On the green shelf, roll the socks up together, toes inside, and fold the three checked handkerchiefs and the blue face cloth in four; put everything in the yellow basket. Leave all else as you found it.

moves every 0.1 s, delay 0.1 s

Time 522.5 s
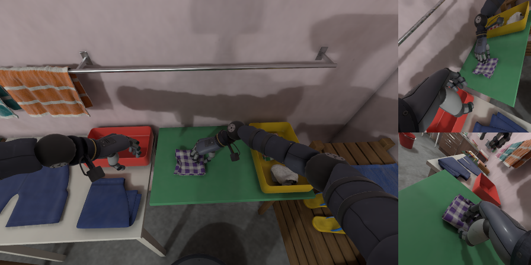C550 R505671354487599499401487494016t516535622i521564624m504569624r488566622l473568609e579597302 L445627327505600507441509420043t515482624i521424625m504424625r487424622l472421609e368550261 E500550

R498500500500500504500t500506499i500496500m500496500r500497500l500497500
R498501500500500504500
R498503499500500504500t500504500i500497500m500497500r500497500l500497500
R498503500500500505500t500504499i500496499m500496499r500496500l500496500
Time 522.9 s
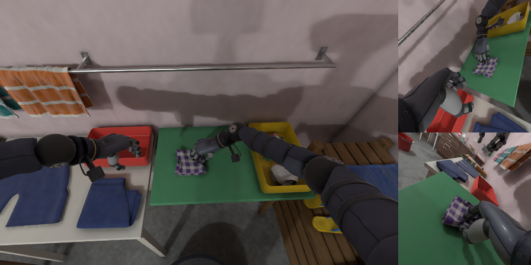C550 R504671354482598499402482494006t516541620i521560624m504565624r488563622l473565609e578598301 L445627327505600507441509420043t515482624i521424625m504424625r487424622l472421609e368550261 E500550

R498503500499500505500t500504499i500495499
R499503499499500505500t501505499m500497500r500497500l500497500
R498503499500500505500
R498503499500500504500t501506499i500495499m500497500r500498500l500498500
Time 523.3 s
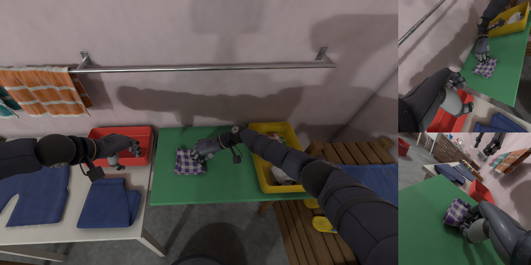C550 R503672354474597498404474494003t516542621i521559624m504561624r488559622l473561609e577601299 L445627327505600507441509420043t515482624i521424625m504424625r487424622l472421609e368550261 E500550

R498503499499500503500t501506498i500494498l500498500
R498503499499500503500t501506498i499493498m500497499r500498500l500498500
Rt501507497m500497499r500498500l500498500
hold
